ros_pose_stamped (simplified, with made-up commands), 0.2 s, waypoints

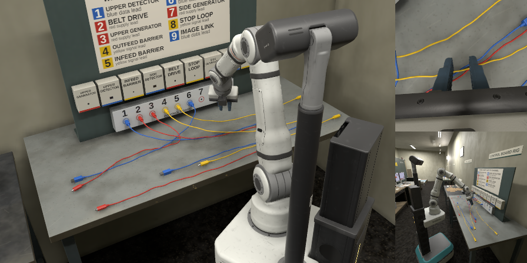R 455 -335 118, 19 -40 -89, -90 -43 0, 24. Base. Camera -336 871 936, 52 -66 -54, -81 -59 -6
pose: {position: {x: 0.4553, y: -0.3350, z: 0.1184}, orientation: {x: 0.821, y: -0.522, z: 0.196, w: 0.122}}
gripper: {position: 0.0238}
base: {forward: 0.0000, left: 0.0000, turn_left: 0.000}

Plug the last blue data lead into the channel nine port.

pose: {position: {x: 0.4083, y: -0.3704, z: 0.1161}, orientation: {x: 0.775, y: -0.587, z: 0.189, w: 0.142}}
base: {forward: -0.0001, left: 0.0000, turn_left: 0.000}
